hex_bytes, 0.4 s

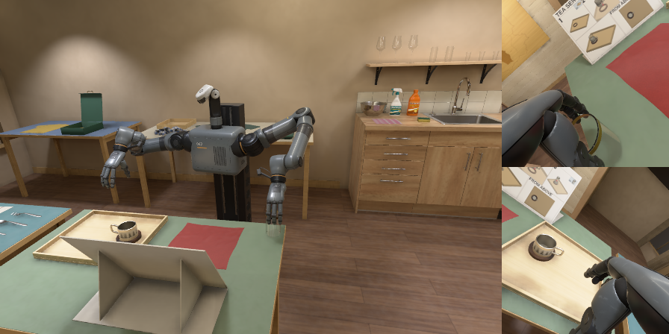R -640 521 1240, 0 100 1, -32 1 -95, 96, tips 17 -13 122, 29 106 123, 6 107 125, -18 107 121. L 72 617 1038, 1 100 -1, 19 0 98, 70, tips 17 -4 124, 27 -90 125, 6 -91 125, -17 -91 121. Base. Camera 704, -1 36 93, 100 3 0

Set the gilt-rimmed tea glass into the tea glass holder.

8008008008008008000008008008008008008008008008008008008008008008008008008006558017C47FF7FC82F7FF80084F80080683F7FF800800800
